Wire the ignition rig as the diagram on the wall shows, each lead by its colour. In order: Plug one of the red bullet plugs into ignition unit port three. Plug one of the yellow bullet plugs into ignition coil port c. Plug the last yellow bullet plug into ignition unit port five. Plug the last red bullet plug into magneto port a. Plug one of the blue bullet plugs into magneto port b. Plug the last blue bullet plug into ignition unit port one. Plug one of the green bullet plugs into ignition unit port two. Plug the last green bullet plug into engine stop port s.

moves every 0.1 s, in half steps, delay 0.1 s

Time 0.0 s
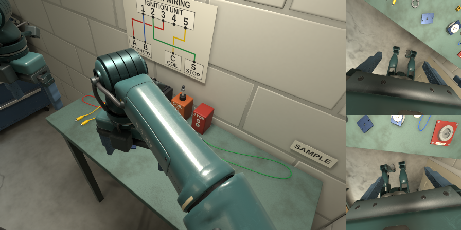C544 R483599316500600499595500468110e521556253 L420589350500600500595500468110e349547328

hold
B504498496
B514494486
B527488472
B538483459
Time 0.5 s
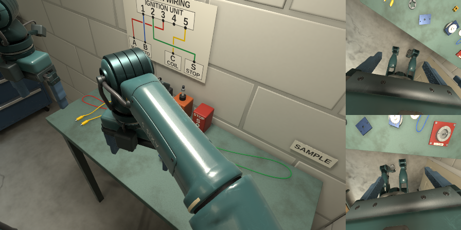C544 R490598317500600500593500464110e526556253 L428589354501600500593499464110e357547335

B547478450
B551476445
B552475443
B550476446
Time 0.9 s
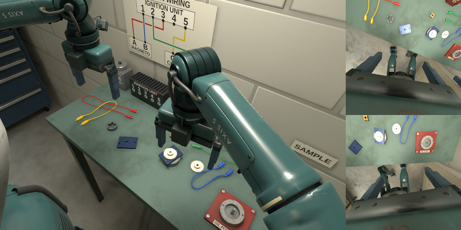C544 R518599320500600499586500449110e542556250 L463589366500600499586500449110e389547359

B544479453
B535484463
B523489475
B510495488
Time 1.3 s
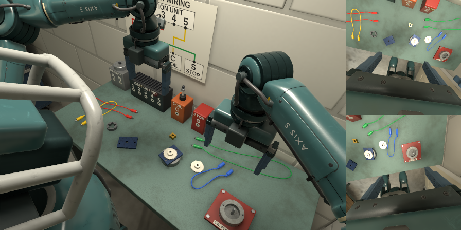C544 R539599318499600499579500439110e554556246 L490589371500600499580500440110e415547373

hold
hold
hold
hold
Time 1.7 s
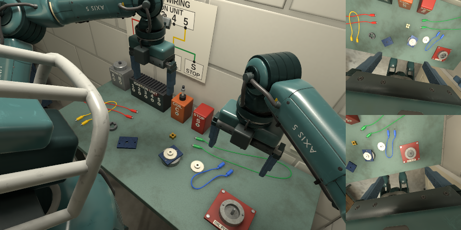C544 R539599318500600500579500439110e554556245 L489589370500600499579500439110e416547373

hold
hold
E501500
E514500
E540500
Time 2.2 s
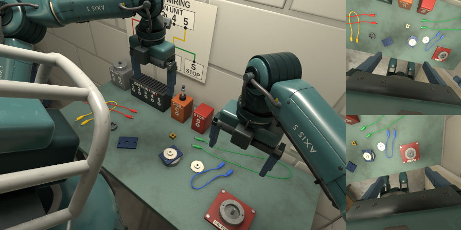C544 R539599318500600499579500439110e554556245 L490589371500600499579500439110e416547373

E565500
E575500
E562500
hold
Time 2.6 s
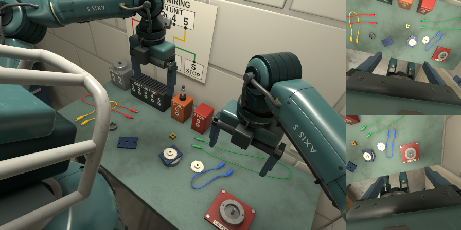C544 R539599318500600499579500439110e554556245 L490589371500600499579500439110e416547373

hold
hold
hold
hold
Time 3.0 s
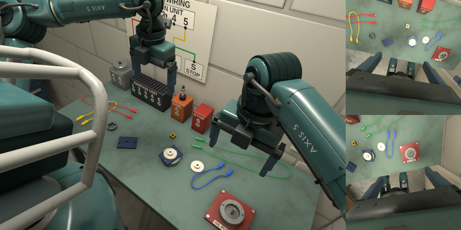C544 R539599318500600499579500439110e554556245 L490589371500600499579500439110e416547373

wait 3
L503502496496500497500
L509502491493500495500
L515504482488498491500
L522504474483496486500
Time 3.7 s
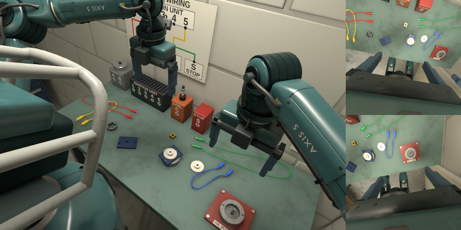C544 R539599318500600499579500439110e554556245 L492589368504600494580493440110e415548374

L526504468480496484500
L531500460475494479500e493510513
L535494451467492477500e490512515
L537486448461490476500e490518519
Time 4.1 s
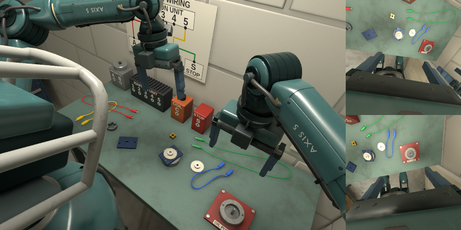C544 R539599318500600499579500439110e554556245 L498589359519595475580470447110e414551377

L540476444456488474500e488522525
L542464443451484472500e487526526
L539452447446480473500e485528527
L537438450441478475500e483532528
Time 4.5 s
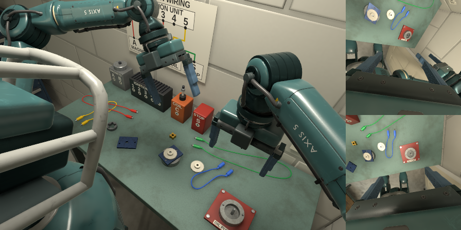C544 R539599318500600499579500439110e554556245 L507582347541574448576440474110e411556383

L534422458433474478500e481534528
L531412474427472479500e479536528
L527402492423470481500
L521396514419468485500
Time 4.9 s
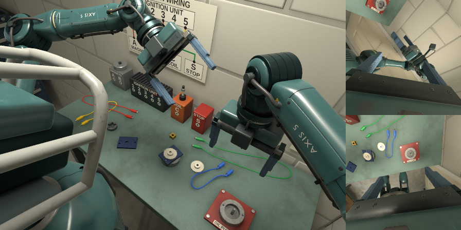C544 R539599318500600499579500439110e554556245 L514562341564531430565429527110e407564389

L515398535415466490500
L509402559410464495500
L502414583406466499500
L497432602405466502500
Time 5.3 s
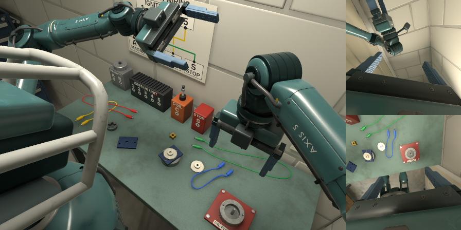C544 R539599318500600500579500439110e554556245 L516541353582484444548465580110e401574394

L490454619403466506500
L483480628403466510500
L477506633403466515500
L473534629405468518500e463540507
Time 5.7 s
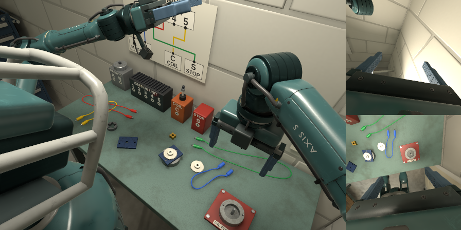C544 R539599318500600500579500439110e554556245 L513536381593466488524535590110e392582396

L467558623408470519500e467544507
L463580612412470523500e464536501
L455586598415468524500e466520496
L452586583419466526500e469508494
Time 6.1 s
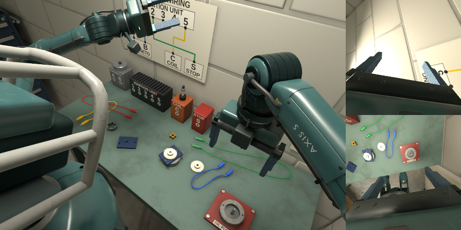C544 R539599318500600499579500439110e554556245 L504552405595489528496587548110e384590397

L446580573424464528500e477492492
L440572561430462530500e481480490
L434566546435462527500e482474487
L426562532438464527500e481472486
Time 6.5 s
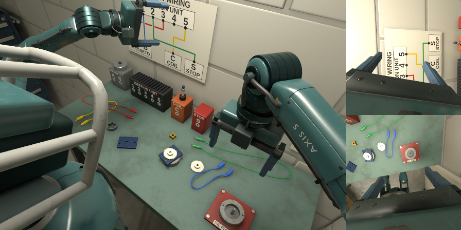C544 R539599318500600499579500439110e554556245 L491569419582530549471595492110e380587395

L423562517438466529500e483474486
L420566503441466530500e486476487
L419578490442470532500e483482486
L421584482443474534500e484486488
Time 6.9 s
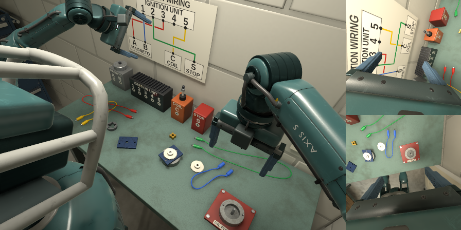C544 R539599318500600499579500439110e554556245 L473584420558568544459572443110e375582391

L426584474446478534500e486492492
L433580469449482532500e487496493
L441570467454486528500e488500495
L447560465459488525500e488502495
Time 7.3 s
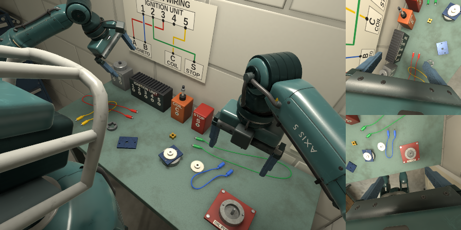C544 R539599318500600500579500439110e554556245 L458601413534592519457533416110e372581390

L453548469466492521500e491502496
L460536472471494518500e494502497
L467526477476494515500e496500497
L476518481482496512500
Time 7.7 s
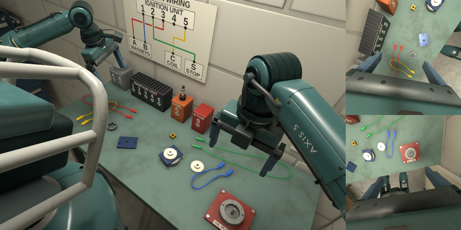C544 R539599318500600499579500439110e554556245 L449610407520598499459507409110e370582389

L484512488489498508500
L492508493494498506500
L496502497
hold
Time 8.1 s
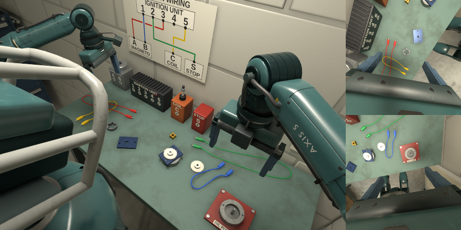C544 R539599318500600499579500439110e554556245 L447611405516599493460500408110e370582389

hold
L504504503499500498460
L511526517499500498460
L520552532498500496460
L530574545497500495460
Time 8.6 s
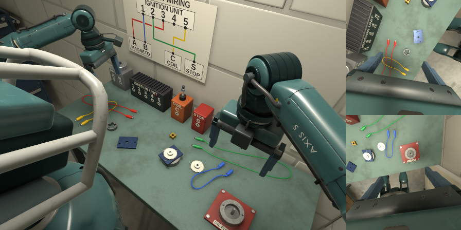C544 R539599318500600500579500439110e554556245 L448615407517598493460500408097e371584390

L536586553499500494460e522516515
L538592557499500494460
L537592555499500494460
L531594549500500496463
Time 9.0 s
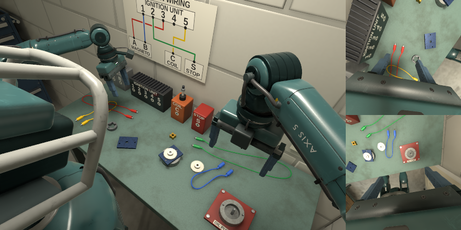C544 R539599318500600500579500439110e554556245 L456634419521597490460499408061e377589394

L525594537500500496500
L513584520e515526510
L505568509501500497500e505516504
L501536502
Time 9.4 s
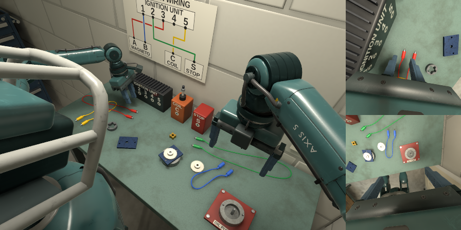C544 R539599318500600500579500439110e554556245 L461653425523597489460499408028e381595397

hold
L500500500
hold
hold
L502508492
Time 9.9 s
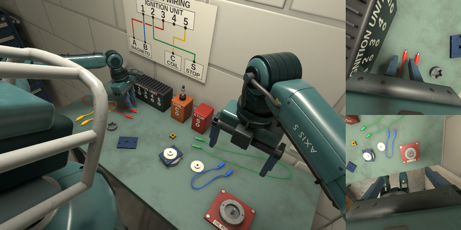C544 R539599318500600499579500439110e554556245 L461657426524597490460500408028e381595397

L504520486500498500500
L501530490
L499534498
L500532500
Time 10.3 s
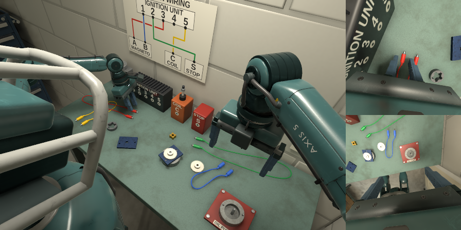C544 R539599318500600499579500439110e554556245 L461661424524597490461500408028e381597397

L500526500
L500514500
hold
hold
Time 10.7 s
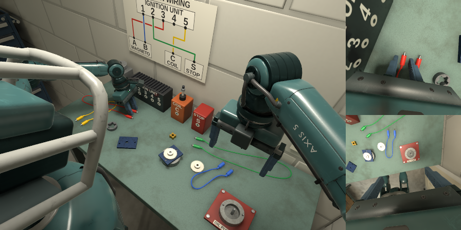C544 R539599318500600499579500439110e554556245 L461666424524597490461500408028e381598397

L500500500500500500472
hold
hold
hold
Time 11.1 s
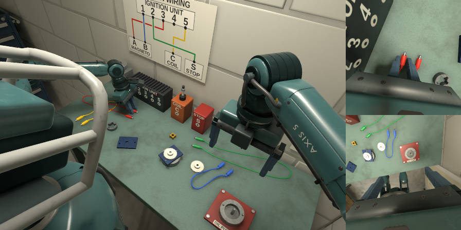C544 R539599318500600499579500439110e554556245 L461666424524597490461500408012e381599397

hold
hold
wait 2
L500468500
L502436499500496500500
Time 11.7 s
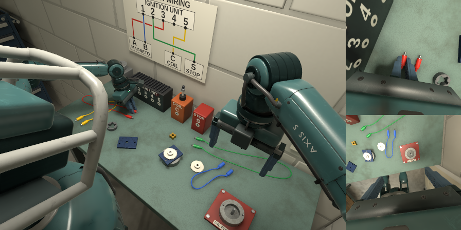C544 R539599318500600499579500439110e554556245 L461665424524597490461500408011e381598397

L504428500500476500500e494470494
L507438501500454500500e491466491
L510458501500440500500
L510478501499432498500
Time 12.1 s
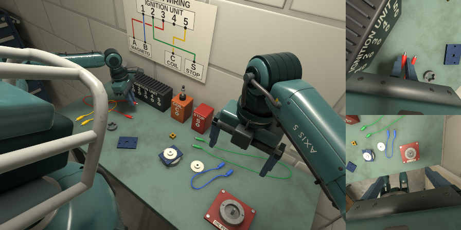C544 R539599318500600499579500439110e554556245 L462650424526597496484501401011e379592396

L508490502499430498500
L508494502499428498500
L508496502500428500500
L508496502500428500500e516478500
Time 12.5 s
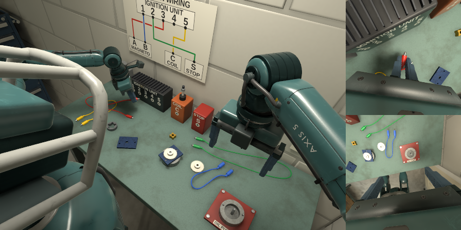C544 R539599318500600499579500439110e554556245 L464648424524596510537500407011e380590395

L509504504499430498500
L512516509499440498500
L516536516500460500500
L517546523500482500500
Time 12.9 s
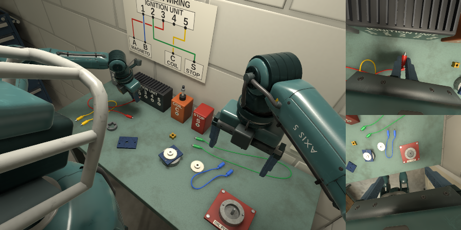C544 R539599318500600499579500439110e554556245 L466651426517596520576500435011e386588397

L510532515
hold
hold
hold
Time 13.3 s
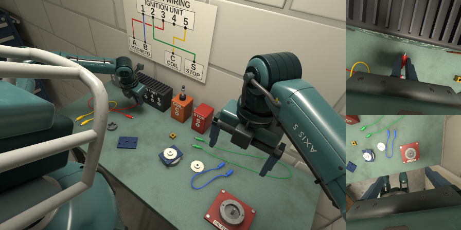C544 R539599318500600499579500439110e554556245 L468656428516596521578500438011e388589398

hold
L502498512498496501500
L504498523496494502500
L508500523
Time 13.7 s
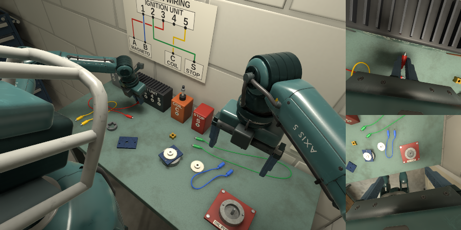C544 R539599318500600499579500439110e554556245 L469656431515597520580500440011e390589398

L512500518
L511500517e520496503
L512498518e519492501
L517496523502500499500
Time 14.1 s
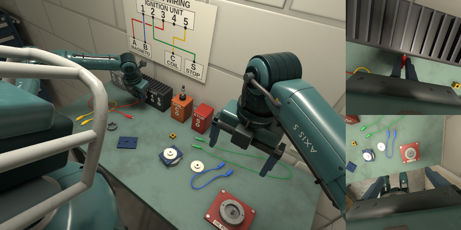C544 R539599318500600500579500439110e554556245 L471656434514597519580500440011e394589398

L521494530505500497500
L519494526
hold
hold
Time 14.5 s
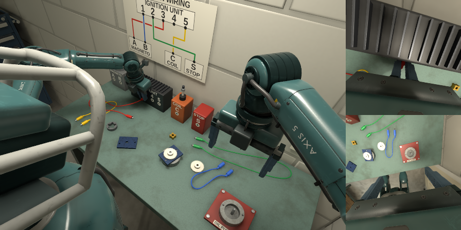C544 R538598317500600500579500439110e554556245 L472656436513597518580500440011e397589399

L506496511
L498498501
L497498499
L499498498
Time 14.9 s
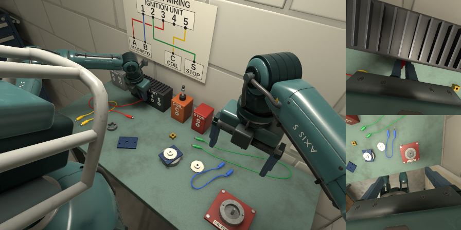C544 R539599318500600499579500439110e554556245 L472656436515597520580500440011e394589399

hold
hold
L500498500500500500516
L501498502
L501498502
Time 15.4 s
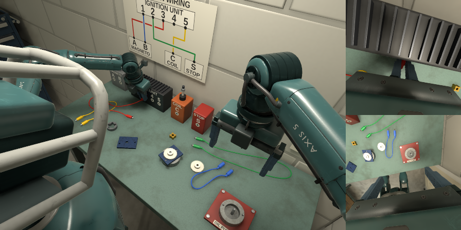C544 R539599318500600499579500439110e554556245 L472656436515597521580500440018e394589399

hold
hold
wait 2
L492474490
L482448480500506500500
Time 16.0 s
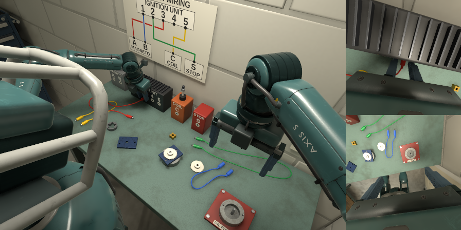C544 R539599318500600499579500439110e554556245 L472656436515597521580500440027e393588398

L468448474500528500500
L455464472500550500500
L451480477500562500500e436504483
L450490480499566503500
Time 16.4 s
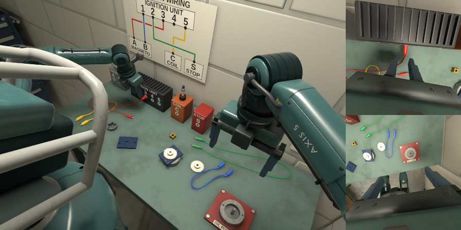C544 R539599318500600499579500439110e554556245 L464646430521596516561500421027e381588395

L453496480499566503500
L451500481500568500500
L450502480500568500500
L450502480501568502500
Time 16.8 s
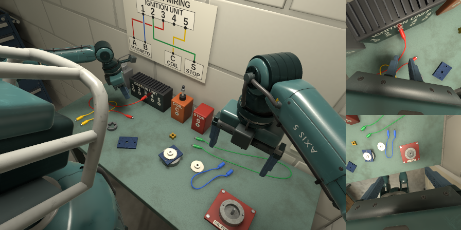C544 R539599318500600499579500439110e554556245 L453645426526596504515500401027e370593392

L451502481501568502500
L451500481499568503500
L449500482499568503500e477506487
L449500482500568500500e480504488
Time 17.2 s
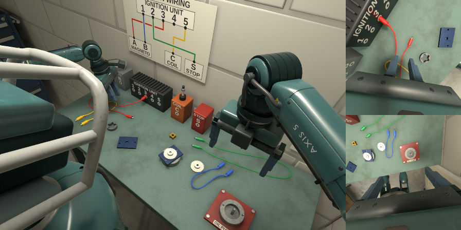C544 R539599318500600499579500439110e554556245 L442645422524597491464500407027e364596389

L448500481500568500500e480508488
L448502481500568500500e483508489
L446502481501570502500
L446500484501570502500
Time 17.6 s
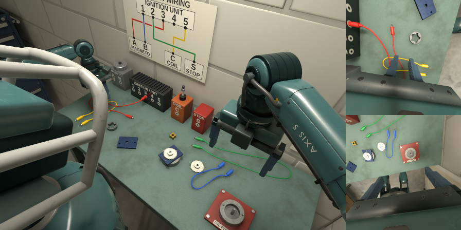C544 R539599318500600499579500439110e554556245 L431645418517597480422500437027e359597386

L447500483499568503500
L447502483498568501500
L447500483500568500500
L447500486500568500500
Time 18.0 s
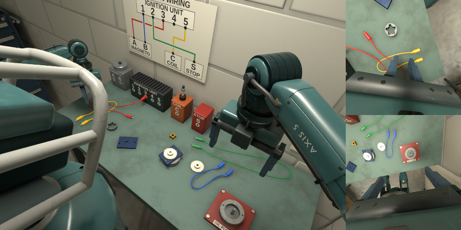C544 R539599318500600499579500439110e554556245 L419645414504597474401500485027e356600384

L447504486501568502500
L449510487501566502500
L458522489500564500500
L467534493498560501500
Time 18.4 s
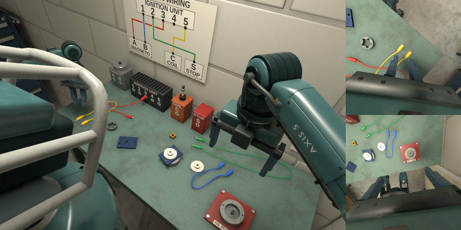C544 R539599318500600499579500439110e554556245 L408646411491597476406500535027e351602380

L480546497498550501500
L493552499500538500500
L498536501500520500500
hold
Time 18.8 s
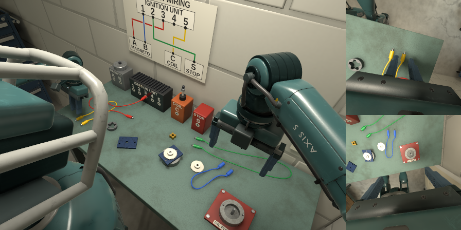C544 R539599318500600499579500439110e554556245 L404656410483596480423500564027e351604380

hold
hold
hold
L502514504502500499500
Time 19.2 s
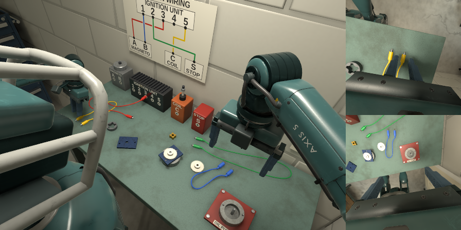C544 R539599318500600499579500439110e554556245 L404657410483596480424500565027e351604380

L502530508502502499500
L501536506
L501532502
L500522500
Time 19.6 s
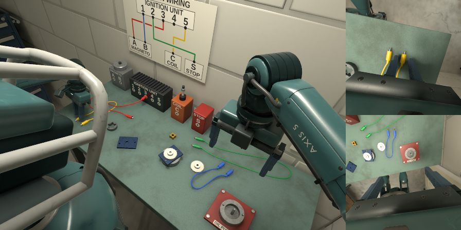C544 R539599318500600499579500439110e554556245 L404664412483597480424500565027e351604380

L500514500
hold
L500502500
hold
